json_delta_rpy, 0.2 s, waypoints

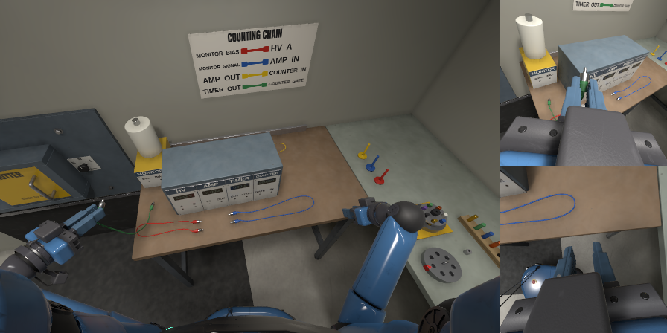R 439 -354 190, 49 14 -86, 26 -97 -1, 28. L 354 388 361, 87 -39 -29, -41 -91 0, 13. Base. Head 0 52. Camera 97 -15 876, 62 1 -79, 0 -100 -1

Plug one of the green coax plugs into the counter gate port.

{"right": {"position": {"x": 0.1, "y": 0.0, "z": 0.0}}, "left": {"position": {"x": -24.7, "y": -3.5, "z": 40.1}, "rotation": {"roll": -2.7, "pitch": -5.5, "yaw": -0.6}, "grip": 0.00}, "base": {"forward": -0.2, "left": 0.1, "turn_left": 0.0}, "head": {"pan": 0.0, "tilt": 0.1}}
